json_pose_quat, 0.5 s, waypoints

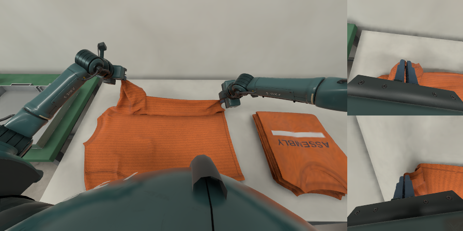R 655 -136 883, 51 11 -86, -81 -28 -52, 2. L 608 340 988, 67 -2 -74, -1 -100 2, 6. Base. Head 10 50. Camera 105 13 1378, 63 11 -77, 17 -98 0
{"right": {"position": [0.655, -0.136, 0.883], "rotation": [0.199, -0.780, 0.566, -0.181], "gripper": 0.002}, "left": {"position": [0.608, 0.340, 0.988], "rotation": [0.009, 0.932, 0.001, 0.362], "gripper": 0.006}, "base": [0.000, 0.000, 0.000], "head": [0.176, 0.873]}

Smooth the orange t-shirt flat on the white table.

{"right": {"position": [0.693, -0.130, 0.870], "rotation": [0.202, -0.766, 0.583, -0.179], "gripper": 0.000}, "left": {"position": [0.690, 0.354, 0.947], "rotation": [0.003, 0.931, 0.019, 0.364], "gripper": 0.007}}
